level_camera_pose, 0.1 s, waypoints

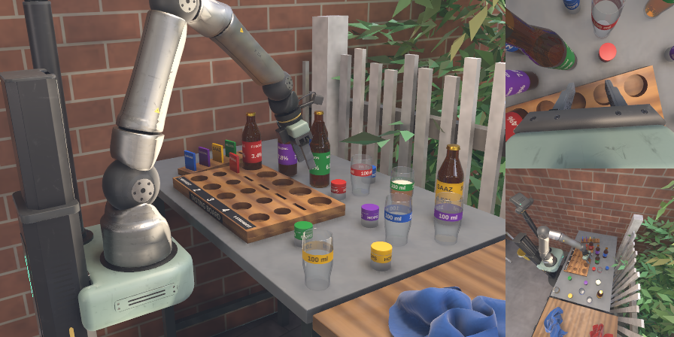R 129 420 1319, 33 94 11, 32 1 -95, 57. Base. Camera 522, -1 32 95, 100 3 0
R532605580533594511532501405057 B500500500

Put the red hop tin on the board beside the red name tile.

R552608575533594509526501403057
